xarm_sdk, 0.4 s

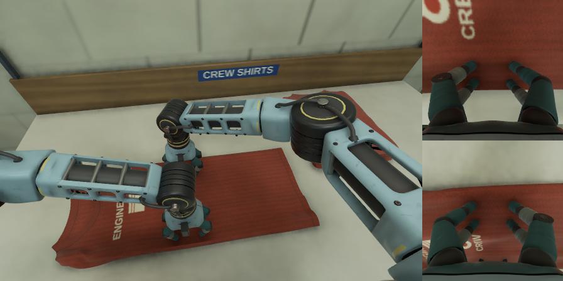R 502 19 22, 0 0 -100, 0 -100 0, 51, tips 18 -34 131, 19 34 131, -19 34 131, -19 -34 131. L 320 19 23, 0 -1 -100, 0 -100 1, 52, tips 18 34 131, 19 -34 131, -19 -34 131, -19 34 131. Base. Head -9 49. Camera 131 -11 575, 65 -10 -75, -15 -99 0
right.set_servo_cartesian([501.7, 18.9, 22.2, -180.0, 0.0, 0.1])
right.set_gripper_position(391)
right.move_thumb(18.2, -33.8, 130.7)
right.move_index(18.6, 33.7, 130.8)
right.move_middle(-18.6, 33.8, 130.8)
right.move_ring(-18.6, -33.6, 130.9)
left.set_servo_cartesian([320.5, 19.3, 22.5, 179.6, -0.2, -0.1])
left.set_gripper_position(396)
left.move_thumb(18.2, 34.5, 130.9)
left.move_index(18.6, -33.8, 130.8)
left.move_middle(-18.6, -34.0, 131.3)
left.move_ring(-18.6, 33.6, 130.9)
base.move(0.0, 0.0, 0.0)
head.move(-8.7, 48.8)

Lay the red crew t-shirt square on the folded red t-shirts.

right.set_servo_cartesian([501.7, 18.6, 15.9, -180.0, 0.0, 0.1])
right.set_gripper_position(395)
right.move_thumb(18.2, -33.5, 130.4)
right.move_index(18.6, 33.4, 130.9)
right.move_middle(-18.6, 33.3, 130.9)
right.move_ring(-18.6, -33.4, 130.9)
left.set_servo_cartesian([320.1, 18.8, 16.8, 179.6, -0.3, -0.1])
left.set_gripper_position(398)
left.move_thumb(18.2, 34.7, 130.9)
left.move_index(18.6, -34.1, 130.8)
left.move_middle(-18.6, -34.3, 131.4)
left.move_ring(-18.6, 33.9, 130.9)
base.move(-0.2, 0.0, 0.0)
